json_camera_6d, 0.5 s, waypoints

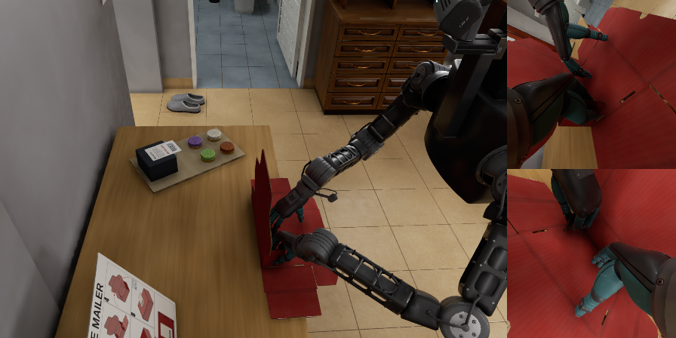R 110 185 1313, -5 70 72, -89 30 -35, 96, tips 15 -9 124, 21 102 125, 4 102 125, -12 103 122. L 70 272 1200, -47 72 52, 22 66 -72, 0, tips 15 -41 123, 21 -53 125, 4 -51 124, -12 -50 121. Base. Camera 1017, 5 -75 -66
{"right": {"position": [0.110, 0.185, 1.313], "rotation": [0.453, 0.654, -0.606, -0.890, 0.296, -0.346], "gripper": 0.096, "thumb": [0.015, -0.009, 0.124], "index": [0.021, 0.102, 0.125], "middle": [0.004, 0.102, 0.125], "ring": [-0.012, 0.103, 0.122]}, "left": {"position": [0.070, 0.272, 1.200], "rotation": [0.856, 0.220, 0.468, 0.221, 0.663, -0.715], "gripper": 0.000, "thumb": [0.015, -0.041, 0.123], "index": [0.021, -0.053, 0.125], "middle": [0.004, -0.051, 0.124], "ring": [-0.012, -0.050, 0.121]}, "base": [0.000, 0.000, 0.000]}

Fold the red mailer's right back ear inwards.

{"right": {"position": [0.115, 0.194, 1.327], "rotation": [0.452, 0.653, -0.607, -0.892, 0.339, -0.300], "gripper": 0.096, "thumb": [0.015, -0.008, 0.124], "index": [0.021, 0.103, 0.125], "middle": [0.005, 0.107, 0.126], "ring": [-0.013, 0.103, 0.122]}, "left": {"position": [0.074, 0.298, 1.220], "rotation": [0.868, 0.204, 0.453, 0.224, 0.653, -0.724], "gripper": 0.000, "thumb": [0.020, -0.073, 0.106], "index": [0.020, -0.034, 0.116], "middle": [0.005, -0.042, 0.119], "ring": [-0.011, -0.046, 0.119]}, "base": [0.000, 0.000, 0.000]}
